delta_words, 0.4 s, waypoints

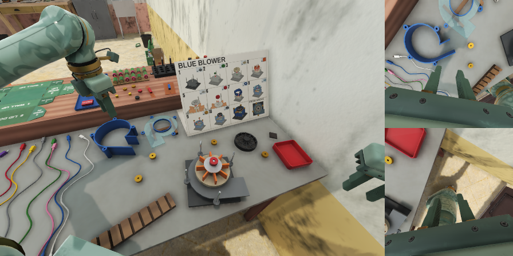R 391 350 138, 0 100 0, 84 0 -54, 34. L -261 296 363, 0 100 0, 78 0 -63, 32. Base. Head 15 46. Camera 525, 0 72 70, 100 0 0

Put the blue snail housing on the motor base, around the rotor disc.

R right 0 L left 35 down 103 near 8 cw 37 close 10 B500500500
